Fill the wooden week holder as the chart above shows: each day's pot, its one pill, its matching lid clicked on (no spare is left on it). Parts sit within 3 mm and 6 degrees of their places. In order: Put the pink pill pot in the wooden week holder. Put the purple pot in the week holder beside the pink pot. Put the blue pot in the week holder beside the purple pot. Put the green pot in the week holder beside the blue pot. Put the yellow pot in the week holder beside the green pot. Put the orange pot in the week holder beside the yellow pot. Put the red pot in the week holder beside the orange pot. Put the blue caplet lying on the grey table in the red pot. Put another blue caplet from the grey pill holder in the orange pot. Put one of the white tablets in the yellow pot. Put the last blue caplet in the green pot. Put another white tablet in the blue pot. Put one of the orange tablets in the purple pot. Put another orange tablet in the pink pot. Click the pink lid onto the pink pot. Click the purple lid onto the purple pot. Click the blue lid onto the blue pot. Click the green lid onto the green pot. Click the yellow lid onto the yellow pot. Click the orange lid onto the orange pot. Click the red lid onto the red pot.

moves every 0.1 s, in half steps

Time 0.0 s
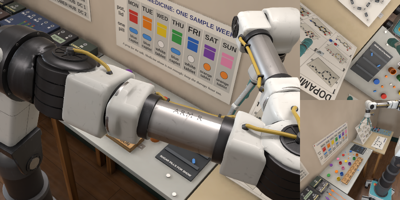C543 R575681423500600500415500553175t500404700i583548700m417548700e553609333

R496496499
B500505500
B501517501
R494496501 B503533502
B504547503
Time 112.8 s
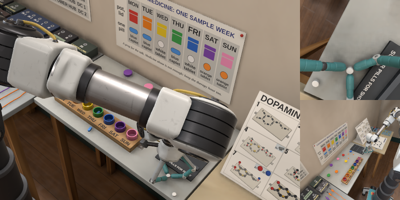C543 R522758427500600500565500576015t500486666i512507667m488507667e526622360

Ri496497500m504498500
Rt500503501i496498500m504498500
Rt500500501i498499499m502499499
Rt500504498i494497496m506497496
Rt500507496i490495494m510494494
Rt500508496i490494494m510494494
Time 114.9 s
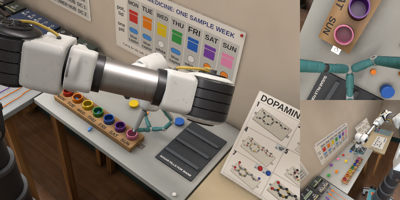C543 R506744467500600500565500576007t500491664i509504666m491505666e531629390

R396496602
R384498583
R373498564
R365500534
R367502512e476538560
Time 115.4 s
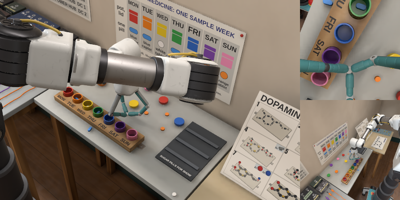C543 R484744483500600500565500576007t500490665i508504666m491505666e528636411

R395514495e480534541
R431524490
R463522493
hold
R492504498
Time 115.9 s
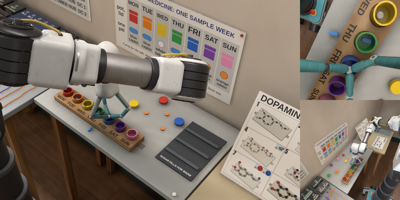C543 R470747482500600500565500576007t500490665i508504666m491505666e525641417

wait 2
Rt500503499i492497496m508497496
Rt500501500i497499499m503499499
Rt500499500i501500500m499500500
Rt500498500i501501500m499501500
Rt500498500i502501500m498501500
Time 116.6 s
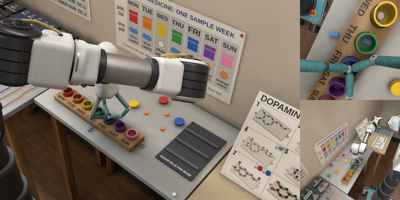C543 R470747482500600500565500576008t500489665i509504666m491505666e525641417

Rt500495500i505503500m495503500
Rt500492501i508505500m493504500
Rt500493502i507504501m494504501
Ri504503501
hold
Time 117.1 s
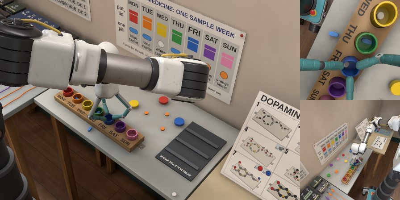C543 R470747482500600500565500576027t500480667i517510667m483510667e525641417

Rt500499500
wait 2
R498496500
R500492500
R511484506
R528474514
R560476528
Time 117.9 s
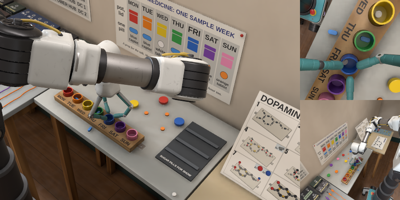C543 R472746483500600500565500576027t500480667i517510667m483510667e525640417

R588482540
R610490553e511468496
R619494556e510468500
R621502557500502500500e505478507
R618508554e502486513
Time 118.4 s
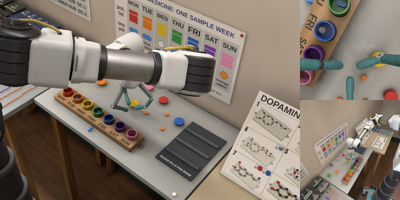C543 R492744492500600500565500576028t500480667i517510667m483510667e527635416

R589526542e495502515
R560538528e493512515
R528534512e494512511
R511520504e495512505
Re498504500
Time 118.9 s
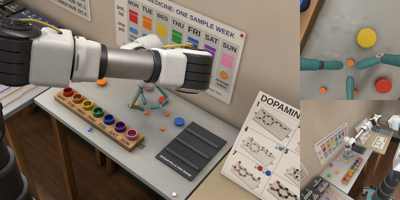C543 R504750498499600499565501576028t500480667i517510667m483510667e526635419

hold
hold
hold
R496512499
R494526499
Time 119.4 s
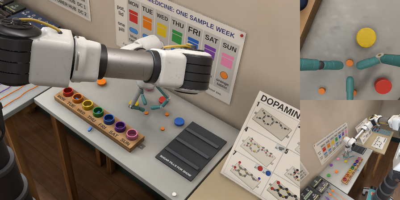C543 R505751498500600500565500576028t500480667i517510667m483510667e526636419

R494538499
R496542497500498498500
R498536500
R498528500
R498516500
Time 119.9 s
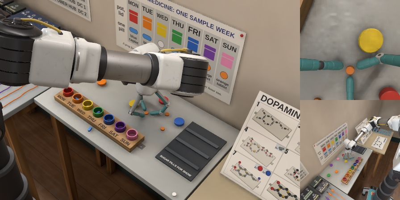C543 R504758498500600500565500576027t500480666i517510667m483510667e524640421

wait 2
Rt500499502m499500501
Ri501500501
Rt500499503
Rt500501502i498499501m502499501
Rt500503501i496498500m504498500
Rt500504501
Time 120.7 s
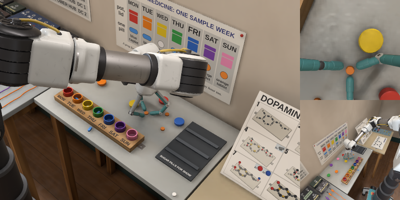C543 R504758498500600500564500576024t500481666i516509667m484509667e524640421

Rt500504501i496497500m504498500
Rt500503501i496498500m504498500
Rt500503502i496498501m504498501
Rt500503502i496498501m504498501
Rt500499501i500499500m500499500
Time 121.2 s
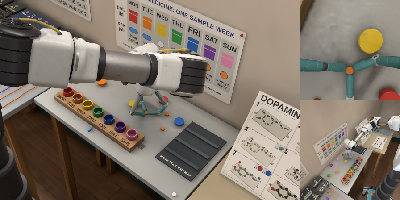C543 R504758498500600500564500576013t500486666i511506668m489507668e524640421

Rt500502499i496497497m504497497
Rt500505496i492495494m508495494
R498504498t500508496i490495494m511494494
R498496498m510495495
R498486498
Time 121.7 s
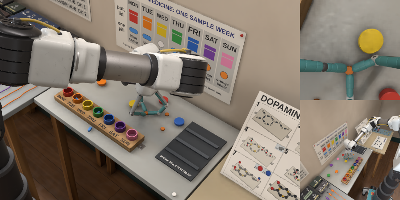C543 R504758498500600500564500576011t500488664i510505666m490506666e524640421

R498476498
R496464497
R489444492e515470485
R479426482e520462473
R458428457e522462460
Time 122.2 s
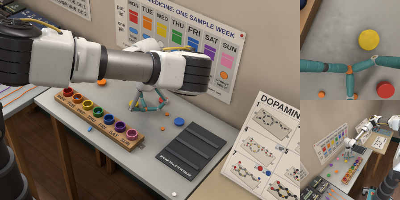C543 R503751497500600500565500576009t500489664i509505666m491505666e526637418

R436440432
R418464412
R411482407
R409496404t500504498i490495495
R414506409
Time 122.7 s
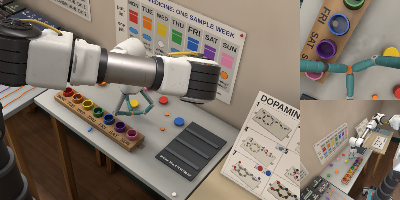C543 R489744482501600500565499576009t500489664i509505666m491505666e529635408

R434514432e500514469
R456522456
R478520479
hold
R495504497
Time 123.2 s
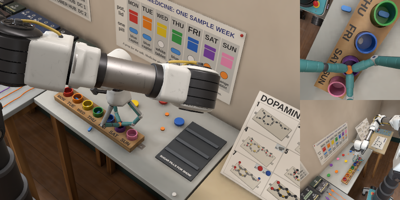C543 R481747473501600500565500576009t500489664i509505666m491505666e528637405

hold
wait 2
Rt500502499i495498497m505498497
Rt500499500i499500500m501500500
Ri501500500m499500500
Rt500498500i502501500m498501500
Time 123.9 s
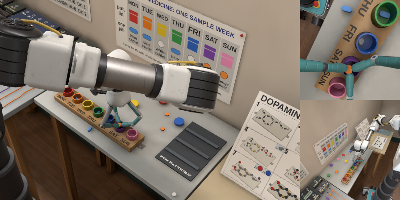C543 R481747473500600500565500576010t500487665i509505666m491505666e528638405

Rt500498500i502501500m498501500
Rt500497500i503502500m497502500
Rt500494502i506504501m494504501
Ri506504501m494504501
hold
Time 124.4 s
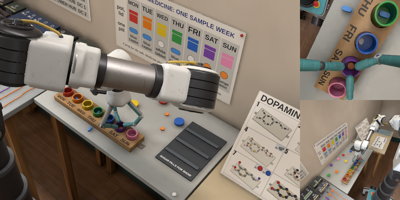C543 R481747473500600500565500576024t500481666i516509667m484509667e528638405

Rt500499501
Rt500499501
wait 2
R498496500
R506488499
R520476502
R548472505
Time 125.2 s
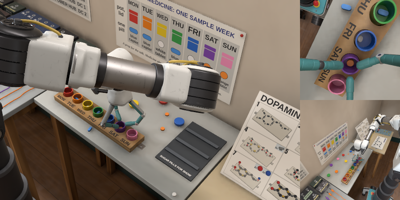C543 R483746473500600500564500576028t500480667i517510667m483510667e529637404

R582476510
R613484515
R629492516
R635498517e509468475
R637504517e507472485
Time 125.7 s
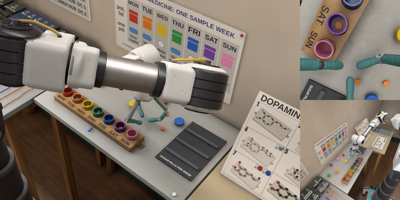C543 R505744476500600500565500576028t500480667i517510667m483510667e531631399

R619516516
R586534511
R550538506
R520528502
hold
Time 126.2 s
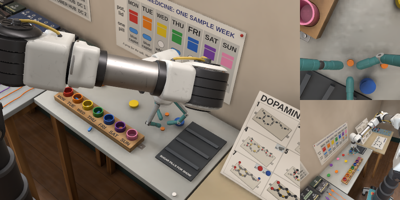C543 R519750478500600500565500576028t500480667i517510667m483510667e531630399

hold
hold
hold
R498512500
R498526502
R498538502
